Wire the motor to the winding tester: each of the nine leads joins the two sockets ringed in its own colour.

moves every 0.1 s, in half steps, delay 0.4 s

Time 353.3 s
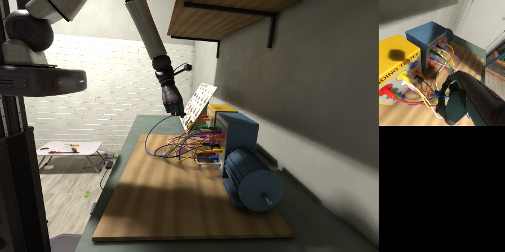C516 R506550449526593525512523403000t518536606i519556608m507545563r490544555l478542550e445424432

R506502498t503520487i505480486m500501499
Rt502516490i504484489m500501498r499501499l500501499
Rt502512493i503487492
Rm499500500
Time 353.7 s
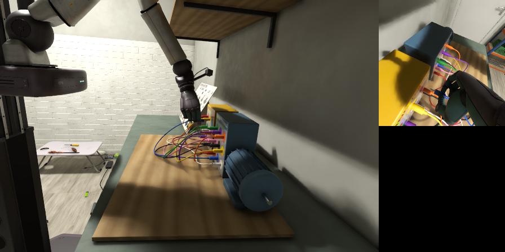C516 R517553446528593525506524403000t519536605i519556608m507545563r490544555l478542550e451431430

Rm500499501r500499500l500499501
hold
hold
hold
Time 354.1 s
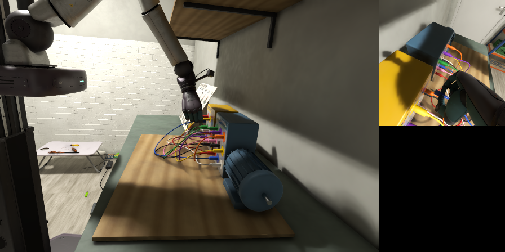C516 R517553446528593525506524403000t519536606i519556608m507546561r489544555l478543550e451431430

hold
R503498498501498502500
R509498496503494500500
R512498496
R510498498
R509498499
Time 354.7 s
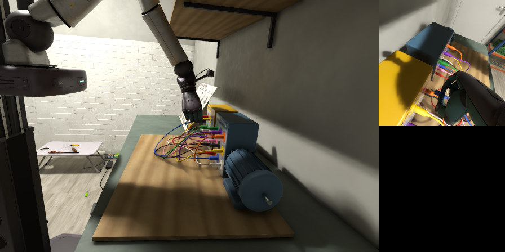C516 R518553446528593525507524403000t519536606i519556608m507545562r490543555l477542550e451431430

R508498497
R509498499
R509498499
R506498498
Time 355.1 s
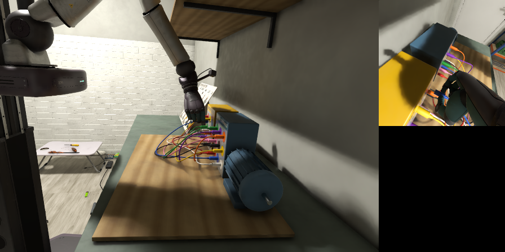C516 R520553446527593526509525404000t519536606i519556608m507545562r490543555l477542550e452432428

hold
hold
Rt501516491i504484489r500500501l501500500
Rt501519489i504482487m500500501
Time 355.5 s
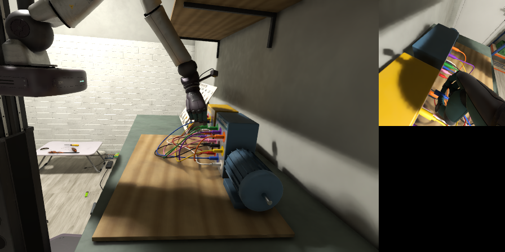C516 R522553446527593526509525404000t519536606i519556608m507545562r490543555l477542550e453433428

Rt502523485i505478483
R504498499t503525482i506476480
R510498500t504527480i507474477
R514498500
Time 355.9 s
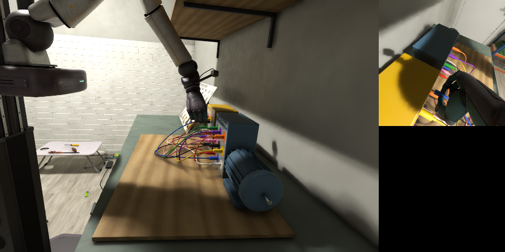C516 R522553446527593526509525404000t519536606i519556608m507545562r490543556l478542551e453433428

R516498501
R517498500
R520498501
R516498499
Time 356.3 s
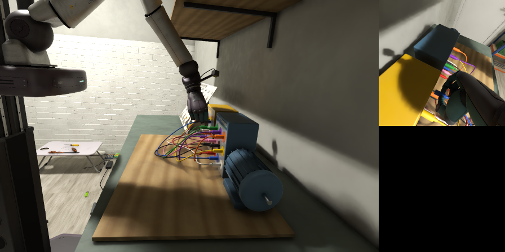C516 R523553446527593526509525404000t518537606i519556608m507545563r490543556l478542551e453434428

hold
hold
R506496498500500500500t504523485i506476481
R499496498t501510494i502488493
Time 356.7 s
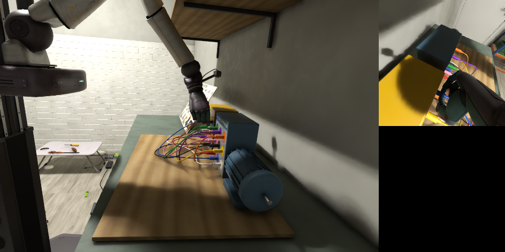C516 R524553447527593526509525403000t517537605i518556608m507545563r490543556l478542551e454435428

R497496500t500499500i500501500
R497496500t500497500i499502500
R494492499t500495501i495504499
R486486498t499486500i496514498m500499504r500498503l500499503
R468470496t498484501i496520498m500498507r500497504e480468502
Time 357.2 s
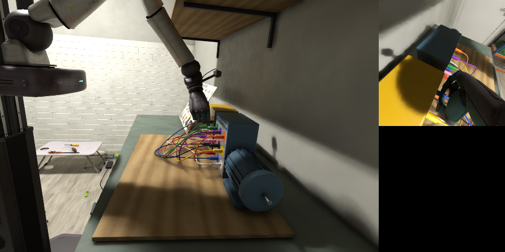C516 R524553446527593526508525403000t518536605i523557609m507545563r490543556l478542551e454435428

R445454494t499488502i498514499m500498508r500498507l501498506e464446501
R415440493t499495500i499505500m500500506l501499503e443424496
R392430492t500499500m500501504r500500504e428414491
R377426491t500500499m500501503l500500502e414410489
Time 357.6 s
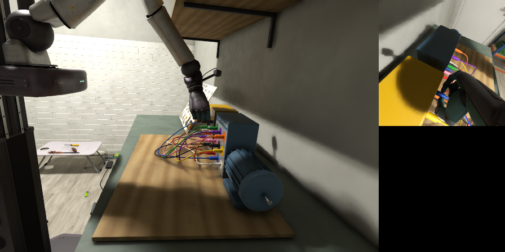C516 R523551446527593526508525403019t517523606i517570607m507544566r490541558l478541553e452432428

R377430491r500500502e410416487
R398446490r500500502e424436489
R429462493l501500502
R462480495
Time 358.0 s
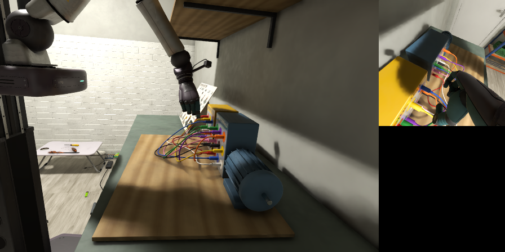C516 R506539445527593526509525404026t516518607i516575607m507544573r490540564l478540556e440417427

hold
hold
hold
hold
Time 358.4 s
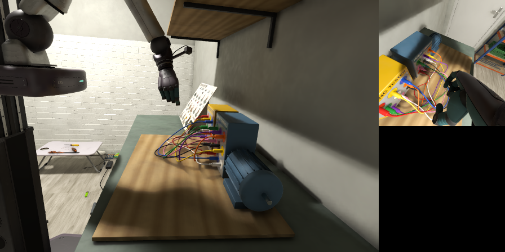C516 R492532445527593526509525403026t516519606i516575607m507544574r490540566l479539559e429408425

hold
hold
hold
hold
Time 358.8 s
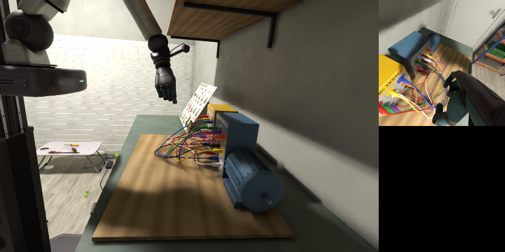C516 R491532444527593526509525403026t516519606i516575607m507544574r490540566l479540559e429408425

hold
hold
hold
hold
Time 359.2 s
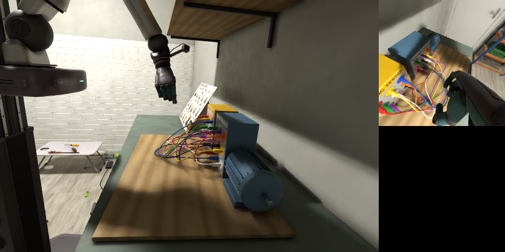C516 R491532444527593526509525403026t516519606i516575607m507544574r490540566l479540559e429408425

hold
hold
hold
hold
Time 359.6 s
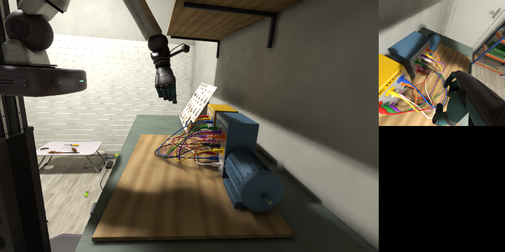C516 R491532444527593526509525403026t516519606i516575607m507544574r490540566l479540559e429408425

done
